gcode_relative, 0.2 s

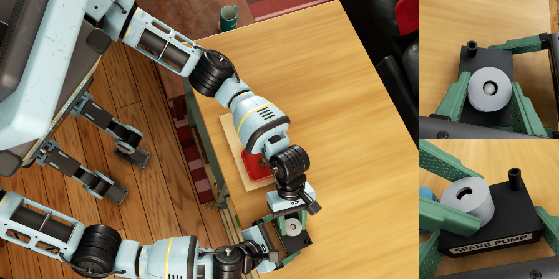R 753 36 20, 52 70 -49, 80 -60 -1, 100. L 753 56 55, 48 -49 -73, -71 -71 1, 45. Camera 564 -84 972, -12 25 -96, 87 49 2

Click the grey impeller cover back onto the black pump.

T1 G91 G1 X0.0 Y-0.1 Z0.0 A0.0 B0.0 C0.0 S85.0
T2 G91 G1 X0.0 Y-0.1 Z-5.1 A0.0 B0.0 C0.0 S31.6
